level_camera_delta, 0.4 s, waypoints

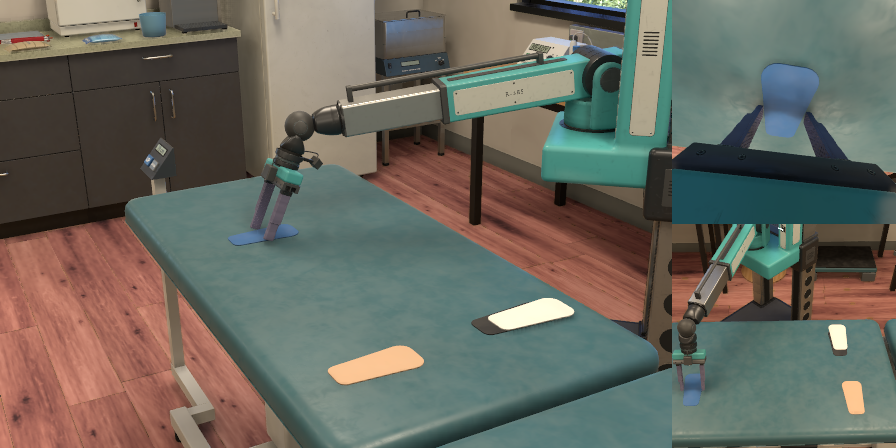R -203 783 1991, -37 91 -18, 45 0 -89, 77. Camera 799, -1 36 93, 100 3 0

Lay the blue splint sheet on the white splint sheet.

R500489500500501500494
